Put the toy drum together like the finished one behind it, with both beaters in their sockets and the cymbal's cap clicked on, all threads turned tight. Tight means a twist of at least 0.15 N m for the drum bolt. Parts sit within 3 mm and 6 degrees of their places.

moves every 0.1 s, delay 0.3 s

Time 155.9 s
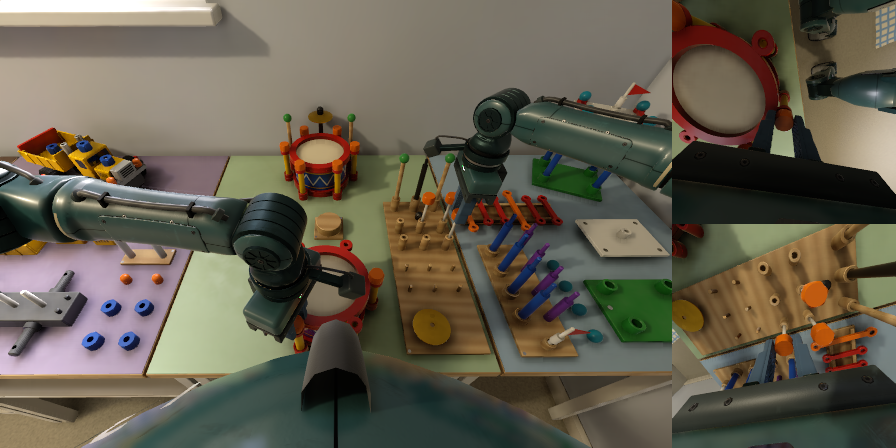C548 R560610354500600497509503600024e604546295 L482611296500600499460499408024e407553302 E500548

R484476496500484500500e496487504
R469481491500471500500e489490510
R459486489499463500500 Le501499501
R456488488500460500500
R455489487500458501500
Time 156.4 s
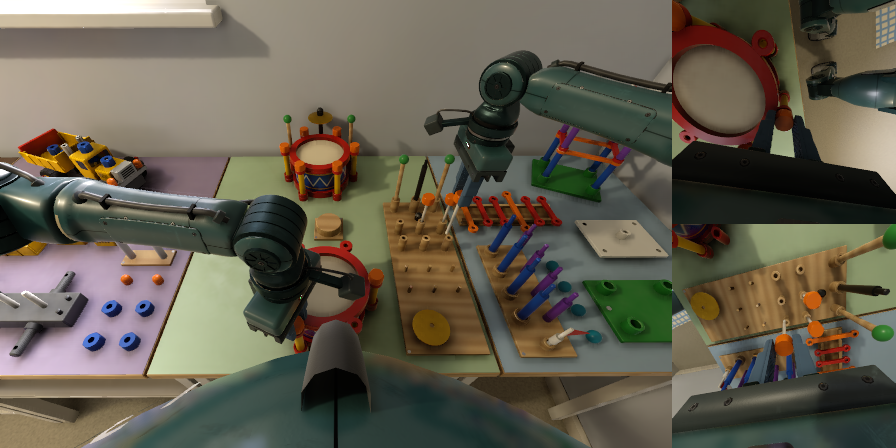C548 R556596352500600498493502600024e604540296 L482611296499600499460499408024e407553302 E500548

R455490487500458501500
R455489488500458501500
R455490488500459501500
R455490488500459501500
R455490488500459501500e469492512
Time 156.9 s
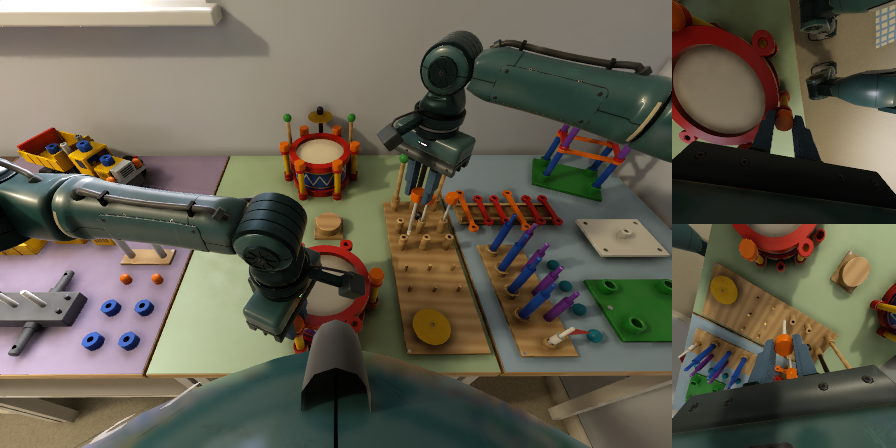C548 R532589346501600498426502567024e593537302 L482611296499600499460499408024e407552302 E500548

R456491488500459501500
R459493489500462501500
R474498492500475501500
R491503497
R499504500500498501500
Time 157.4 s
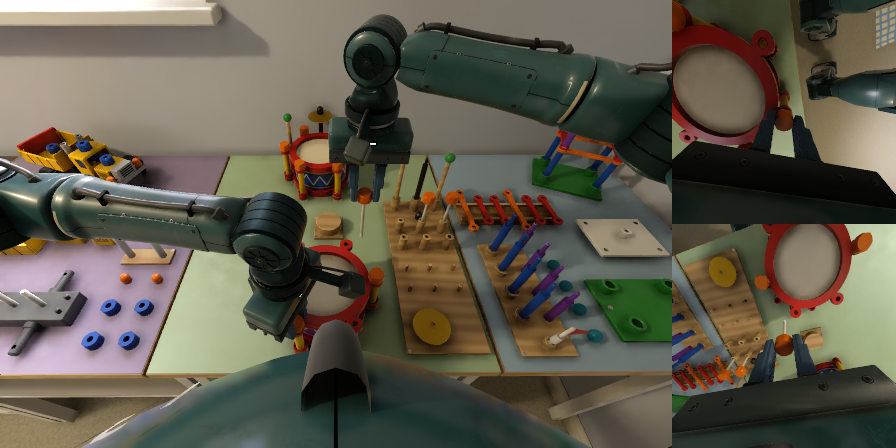C548 R508584339501600499400501496024e577534309 L482611296500600499460499408024e407552302 E500548

hold
hold
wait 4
R501503499501500499500
R501505499
R501508499
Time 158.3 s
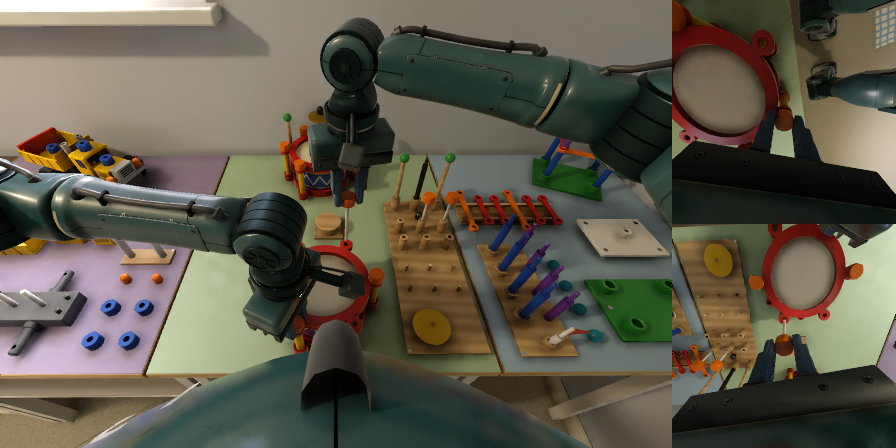C548 R503585338500600499402500480024e572535310 L482611296500600499460499408024e407552302 E500548

R500509500
R500511500
R500514500500499500500
R500524500500495500500
R500535500500491500500
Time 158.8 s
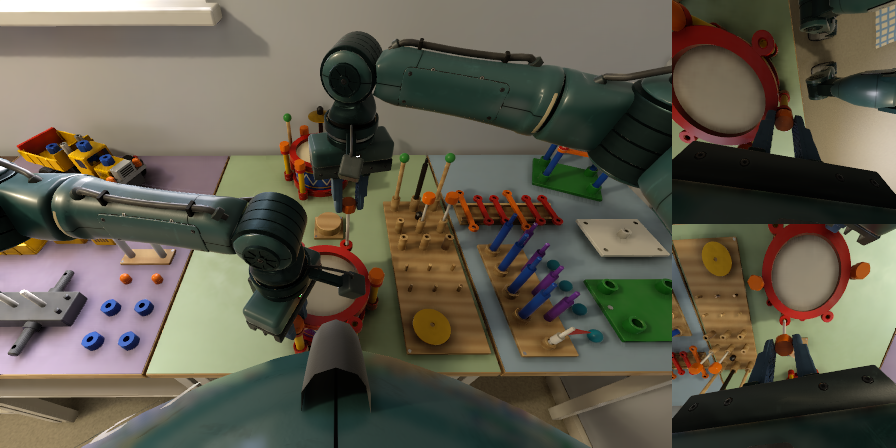C548 R504588338501600500402501480024e572536310 L482611296499600499460499408024e407552302 E500548

R500541500500488500500
R500538500501488500500e498516499
R500526500501493500500e499509499
R500513501500498500500
R500506500
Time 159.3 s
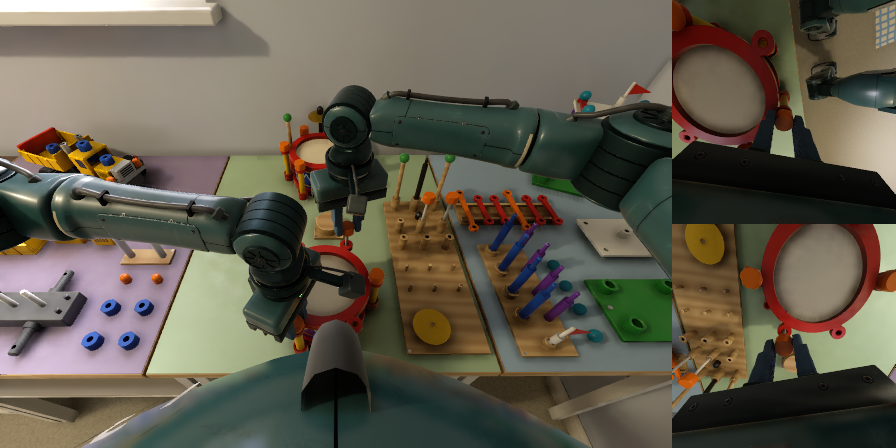C548 R504605338501600500406501467024e572544310 L482611296499600499460499408024e407552302 E500548

R500505500
hold
hold
R500503500500525500500
R500503500501550500500 L500500500500504500500
R500503500501559500500e499504500 L500500500500525500500
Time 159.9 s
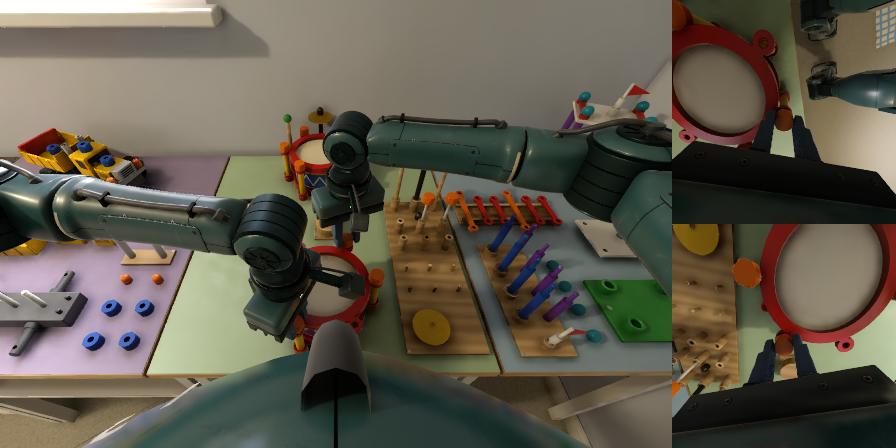C548 R504611338501600500407501463024e572548310 L482611296499600499460499408024e407552302 E500548

R500503501500560500500 L500500500500547500500
R500503501500561500500 L500500500500558500500
R500503501501561500500 L500500499500559500500
R500503501500561500500e501505499 L500500499500560500500e502489502
R500503501500560500500 L500500499500560500500
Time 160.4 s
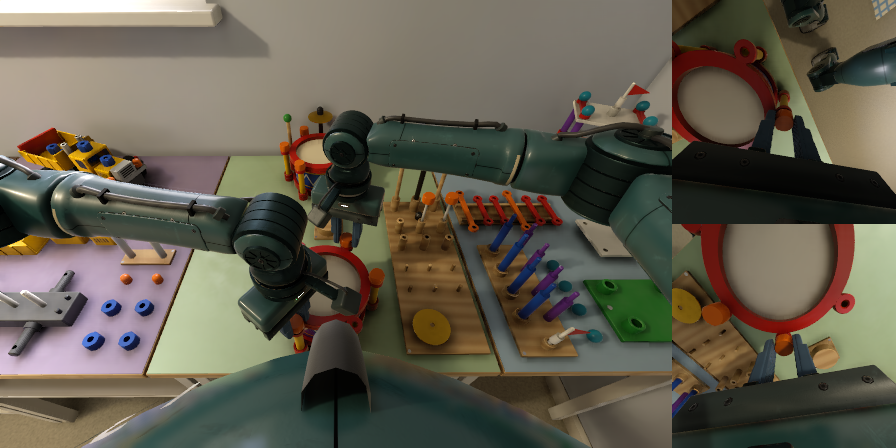C548 R503611338501600500409501540024e572549310 L482611296499600499430499429024e407551303 E500548

R501503501501561500500 L500500499500560500500
R501503501501560500500 L500500499500559500500e501491502
R501503501501560500500 L500500499500560500500
R501503501501561500500e502506498 L499500499500561500500
R501503501501562500500 L499500499500560500500
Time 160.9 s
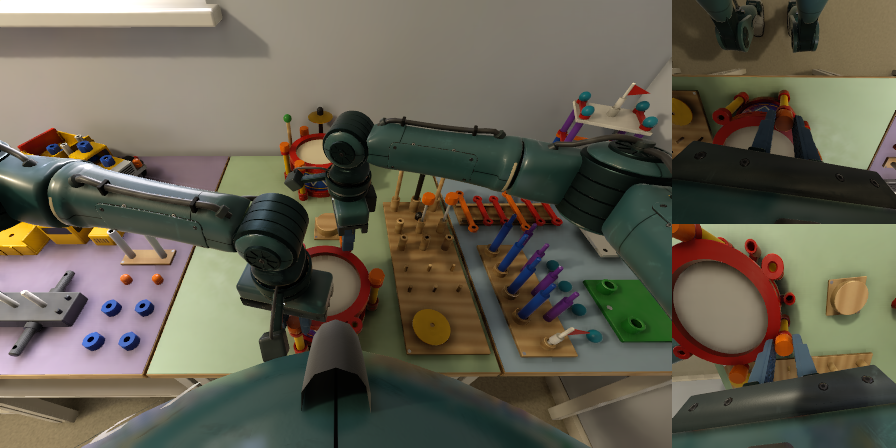C548 R503611338500600500496500600024e572552309 L482611296499600499405499531024e408546304 E500548

R501503501501562500500 L500500500500561500500e502489502
R502503501501560500500 L500500500500560500500
R502503501501561500500e501507498 L500500500500560500500
R502503500500561500500 L500500500500560500500
R501503500500561500500 L500500500500560500500
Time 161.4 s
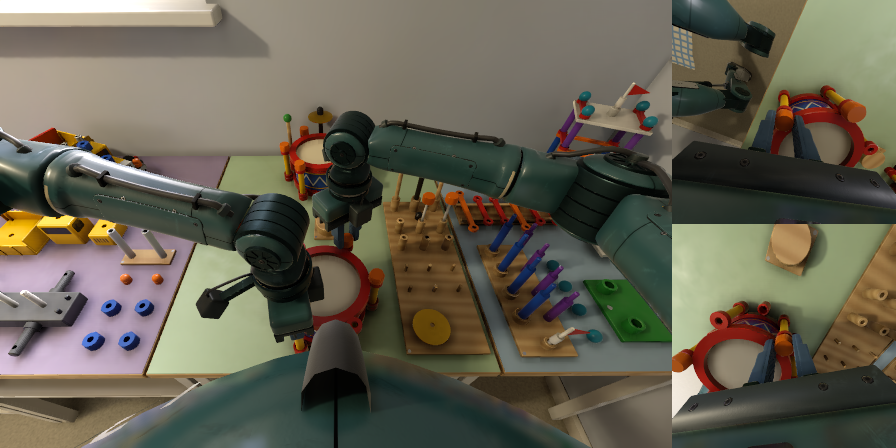C548 R503611338500600501588499548024e572556308 L482611296499600499486501599024e409541305 E500548

R501503500501560500500 L500500500500559500500e501492501
R501503500501562500500 L500500500500561500500
R501504500500561500500e499509497 L500500500500560500500
R501504500500556500500e499508498 L500500500500559500500
R501503500500537500500e500507498 L500500500500561500500
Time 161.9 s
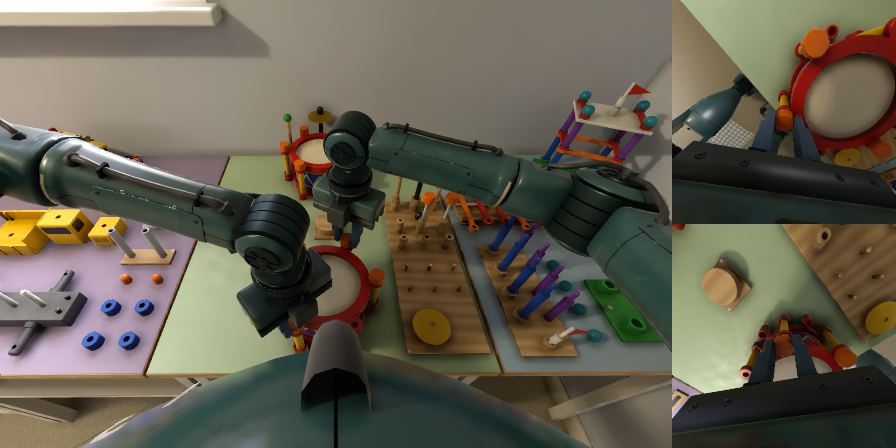C548 R504611338501600501582500442024e571560307 L482611296499600500583501556024e410538305 E500548

L500500500500556500500
R501503500500503500500 L500500500500535500500
hold
hold
L500500500500500500500
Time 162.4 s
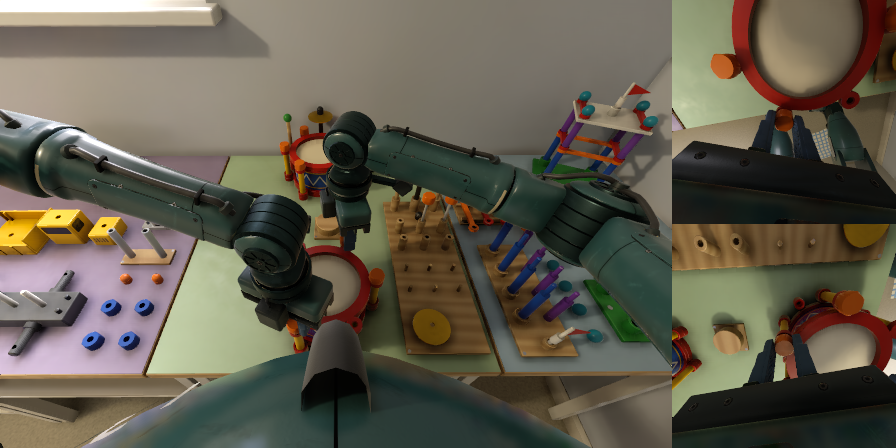C548 R504611338501600501519500402024e570563306 L482611296499600500587501451024e411534306 E500548

R501503500500500500512 L500500500500499500511
L500500500500494500500
L500500500500486500500e500500500
R500500500500495500500 L500500500500469500500
R500500500500486500500 L500500500500452500500
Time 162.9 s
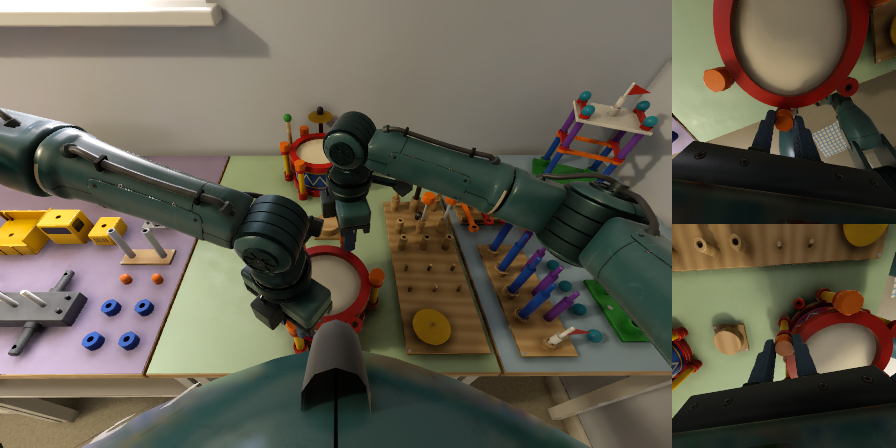C548 R504611338501600501518500402029e571563306 L482611296499600500582501443029e411534306 E500548

R500500500500469500500 L500500501500444500500e500503500
R500499500500452500500 L500500501500442500500
R500499500500445500500 L500501500500442500500
R500500500499443500500 L500501500500441500500
R500500500499444500500 L500500500500443500500e497507499
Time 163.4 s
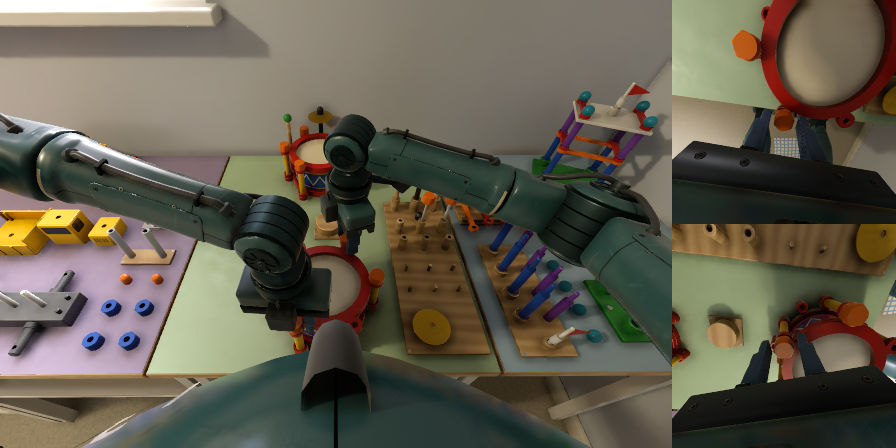C548 R504612338501600501541500409036e571563306 L482612296499600500600501505035e411536305 E500548

R500500501500443500500 L500500500500442500500
R500499500500443499500 L500500500500442500500e498506499
R500500500500443499500 L500500500500442500500
R499499500499443500500 L500500500500442500500
R500500500499443500500e501491503 L500500500500441500500e499507500
